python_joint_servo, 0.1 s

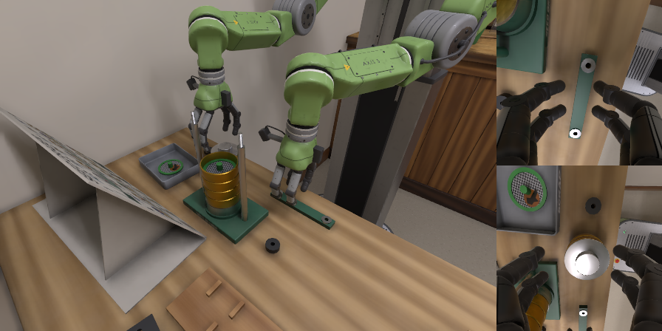R joints -6 -16 65 49 138 119 -43, 499 -162 103, 2 -3 -100, -99 -14 -1, 86, tips 19 -51 147, 18 51 147, -18 51 146, -18 -51 147. L joints -16 -17 60 48 37 -109 64, 468 77 50, 1 -5 -100, -97 -24 0, 35, tips 19 25 147, 18 -25 147, -18 -25 147, -18 25 147. Torso joints 828. Camera 830 355 464, -51 -61 -60, -75 66 -3
right.servo_j([-0.103, -0.273, 1.133, 0.847, 2.403, 2.084, -0.752])
right.gripper.move(0.086)
right.move_thumb(0.019, -0.051, 0.147)
right.move_index(0.018, 0.051, 0.147)
right.move_middle(-0.018, 0.051, 0.146)
right.move_ring(-0.018, -0.051, 0.147)
left.servo_j([-0.274, -0.298, 1.041, 0.845, 0.653, -1.896, 1.121])
left.gripper.move(0.035)
left.move_thumb(0.019, 0.025, 0.147)
left.move_index(0.018, -0.025, 0.147)
left.move_middle(-0.018, -0.025, 0.147)
left.move_ring(-0.018, 0.025, 0.147)
torso.move(0.828)

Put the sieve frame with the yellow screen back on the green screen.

right.servo_j([-0.117, -0.305, 1.129, 0.873, 2.425, 2.095, -0.705])
right.move_middle(-0.018, 0.052, 0.147)
right.move_ring(-0.018, -0.052, 0.147)
left.servo_j([-0.280, -0.282, 0.996, 0.840, 0.605, -1.889, 0.984])
left.move_index(0.018, -0.026, 0.147)
left.move_ring(-0.018, 0.026, 0.146)
